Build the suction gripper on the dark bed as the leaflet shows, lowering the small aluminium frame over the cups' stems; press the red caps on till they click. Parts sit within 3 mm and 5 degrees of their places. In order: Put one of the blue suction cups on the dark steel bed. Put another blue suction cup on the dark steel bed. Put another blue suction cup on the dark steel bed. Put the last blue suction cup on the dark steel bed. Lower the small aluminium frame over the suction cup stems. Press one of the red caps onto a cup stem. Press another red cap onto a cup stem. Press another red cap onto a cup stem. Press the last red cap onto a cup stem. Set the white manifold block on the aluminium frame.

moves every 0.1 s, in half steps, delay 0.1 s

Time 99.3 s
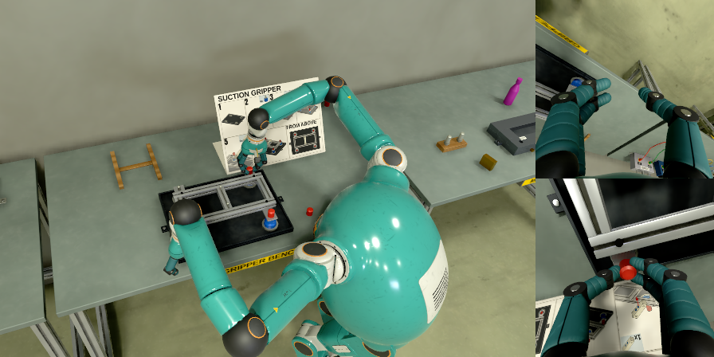C546 R502795542493600502402493482010t500488644i512514646m488514645e571729578 L458765419489599508443500418038t500528645i512473647m488473647e501728353

hold
R500502500t500516493i500486495m500488496
R500508500t500500501i500499500m500499500
Rt500499500i500501500m500501500
Rt500498500i500503500m500503500
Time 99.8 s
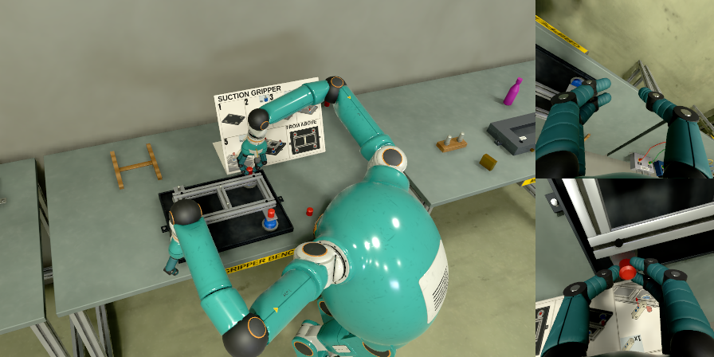C546 R502795542492600502402493482013t500486645i512516647m488515646e571729578 L458765419489599508443500418038t500528645i512473647m488473647e501728353

Rt500497499i500504500m500504500
Rt500492500i500507500m500508500
R500502500t500491500i500508500m500509500
Ri500505499m500505500
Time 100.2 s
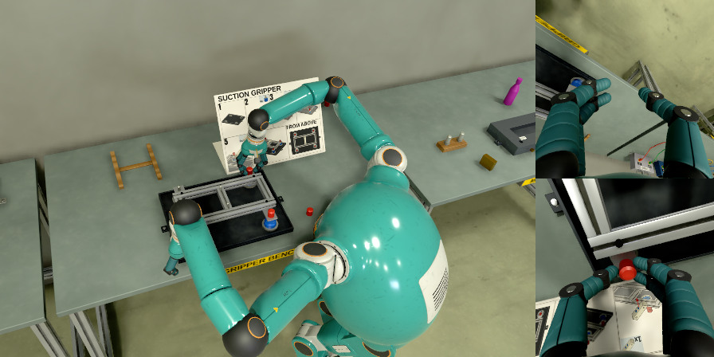C546 R502796542492600502402493482026t500479645i512522647m488522646e571730578 L458765419489599508443500418038t500528645i512473647m488473647e501728353

Ri500502500
R501486502m500499500
R505470502
R523446511502496499500e528466503
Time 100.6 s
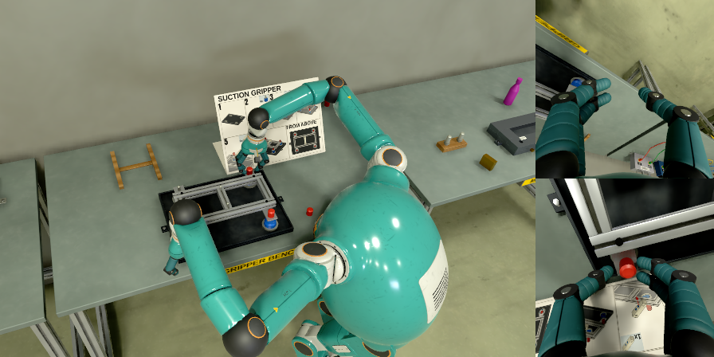C546 R502792542492600502402493482031t500475645i512524647m488524646e571728578 L458765419489599508443500418038t500528645i512473647m488473647e501728353

R544430524504494498500t500498501i500501500m500502501
R569436539506492499500
R589456549508488498500
R597472557509488500500t500499500i500501500m500501500
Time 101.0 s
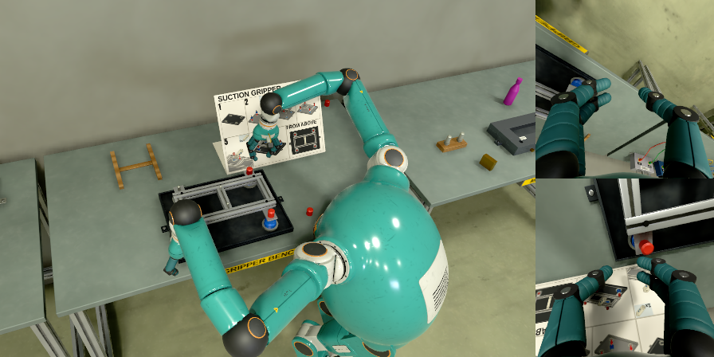C546 R516779550492600506403494475034t500474646i512525647m488525647e587722582 L458765419489599508443500418038t500528645i512473647m488473647e501727353

R600486559509488500500
R602496559508486498500
R602500559508486498500e620508511
R602502559509488500500
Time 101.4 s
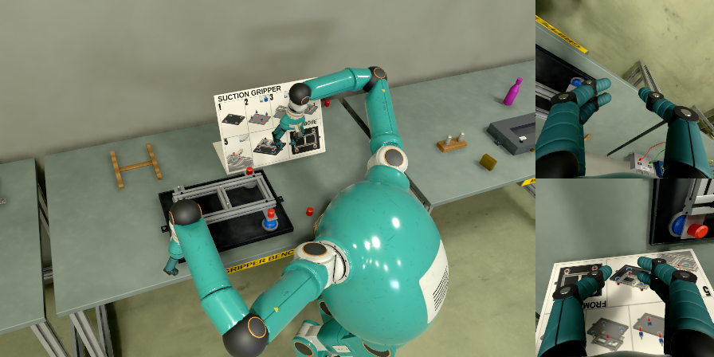C546 R539777563491599512407496465035t500473646i512525647m488526647e613724587 L458765419489599508443500418038t500528645i512473647m488473647e501727353

R603500556509488500500
R604500558508486498500
R602500559509486500500
R600502559509488500500
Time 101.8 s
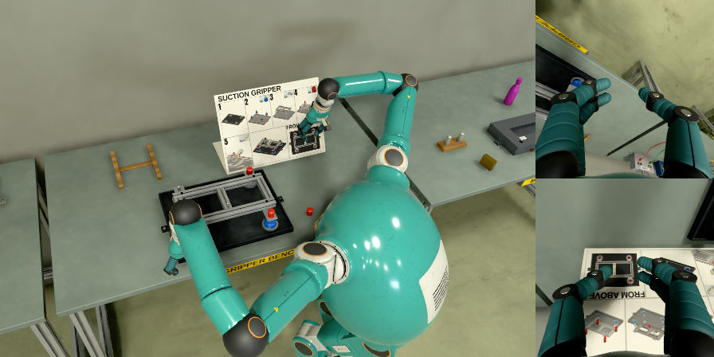C546 R562777576488598518411497455035t500473646i512525647m488526647e641730583 L458765419489599508443500418038t500528645i512473647m488473647e501727353

R598502560509488500500
R595500566507488501500e604540443
R588500576507488501500e589540444
R576500588507488501500e564532453
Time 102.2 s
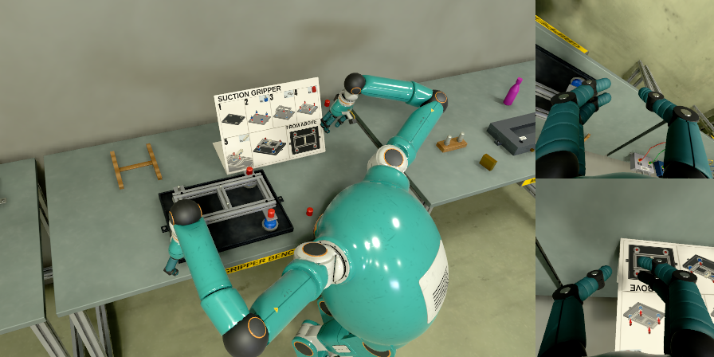C546 R583777591485596522415499447035t500473646i512525647m488526647e664738570 L458765419489599508443500418038t500528645i512473647m488473647e501728353

R562500597507490501500
R546500604505494502500
R530500612504496500500
R514500617504496500500e472494526
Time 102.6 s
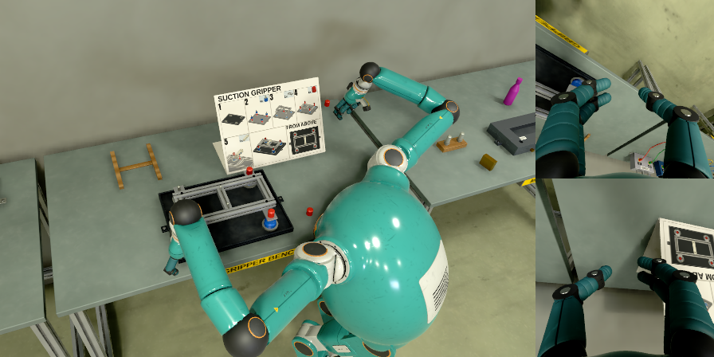C546 R594777614482595524418499442035t500473646i512525647m488526647e669739566 L458765419489599508443500418038t500528645i512473647m488473647e501727353

R499498617
R487498619
R481500617
R479506617
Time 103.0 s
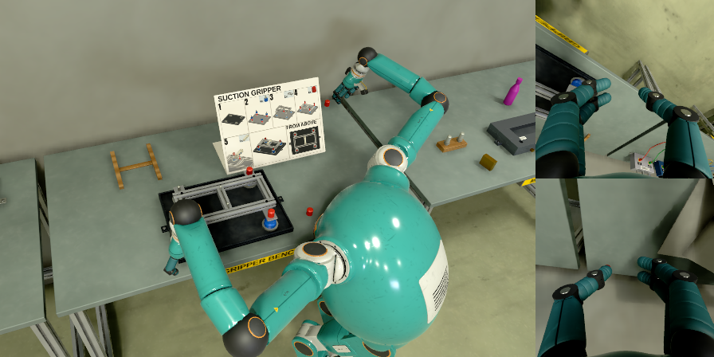C546 R593777640482595524419499441035t500473646i512525647m488526647e657736576 L458765419489599508443500418038t500528645i512473647m488473647e501728353

R479512616
R478528609
R478544600
R484556576
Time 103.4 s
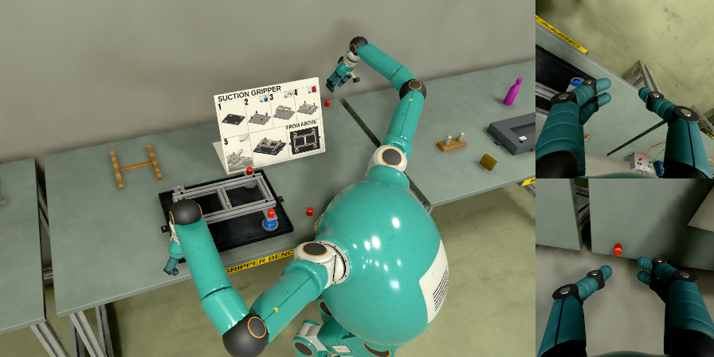C546 R590783664482595524419500441035t500473646i512525647m488526647e637733585 L458765419489599508443500418038t500528645i512473647m488473647e501728353

R489560547
R493550523
R495532509
R496516502
